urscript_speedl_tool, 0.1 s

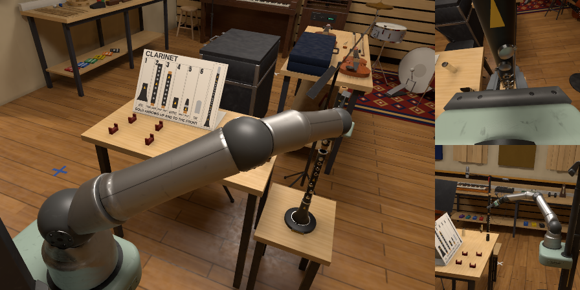R 412 504 841, 33 54 77, 92 0 -40, 28. Base. Camera 1467, 4 58 81, 100 -6 0

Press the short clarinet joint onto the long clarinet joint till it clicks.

speedl(in_tool([-0.012, 0.001, 0.009, 0.00, 0.00, 0.00]), a=5)
rq_move(255)
set_base([0.000, 0.000, 0.00])
